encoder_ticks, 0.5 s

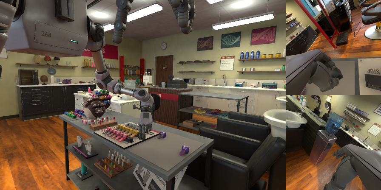R joints 39 21 114 -151 109 -166, 541 -209 504, 6 12 -99, 100 3 7, 96, tips 15 -12 123, 26 105 124, 5 106 125, -16 106 122, -40 102 103. L joints -20 33 103 65 -70 -73, 287 343 80, -3 3 -100, -31 95 4, 21, tips 14 -29 124, 22 -65 125, 5 -65 125, -11 -40 60, -27 -38 54. Torso joints 603. Base. Camera 639 -451 431, -40 91 -13, 91 41 1
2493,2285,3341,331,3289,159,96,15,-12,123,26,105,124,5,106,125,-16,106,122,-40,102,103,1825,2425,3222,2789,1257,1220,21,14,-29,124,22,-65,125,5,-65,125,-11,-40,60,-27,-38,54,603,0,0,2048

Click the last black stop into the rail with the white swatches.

2493,2285,3341,330,3289,159,96,15,-12,123,26,105,124,5,106,125,-16,106,122,-40,102,103,1682,2503,3250,2652,1589,1726,6,19,-62,109,20,-46,118,5,-47,117,-12,-42,56,-27,-39,53,603,0,0,2048
